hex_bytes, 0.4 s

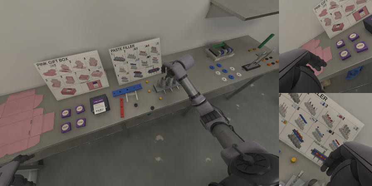R 187 601 540, -4 100 1, -33 -2 94, 31, tips 15 24 125, 23 70 126, 5 70 125, -11 40 66, -27 38 59. L -455 560 -34, 0 100 0, 56 0 -83, 96, tips 15 12 123, 26 -105 124, 5 -106 125, -16 -106 122, -40 -102 103. Base. Head -34 58. Camera 776, 0 85 53, 100 0 0

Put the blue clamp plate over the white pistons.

C058FB7CC8117DF80456C7FF76380180D898801800899801800800800800800800800800800800800800000800800800800800800800800800800800800800800800800800800800800
